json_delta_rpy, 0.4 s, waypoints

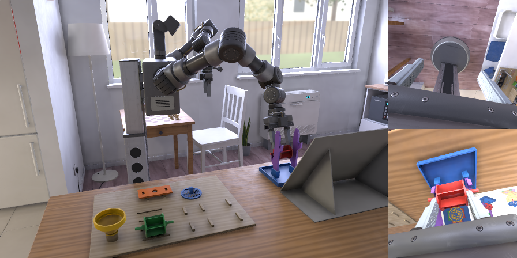R 515 -552 965, 5 -36 -93, 99 15 0, 55. L 313 46 1087, 0 0 -100, 0 -100 0, 110. Base. Camera 28 -1570 1384, 12 95 -30, 99 -13 -2

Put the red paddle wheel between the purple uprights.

{"right": {"position": {"x": -0.3, "y": 0.7, "z": -2.6}, "rotation": {"roll": 0.0, "pitch": 0.0, "yaw": 0.5}, "grip": 0.36}, "left": {"position": {"x": -0.2, "y": -0.3, "z": 0.1}}}
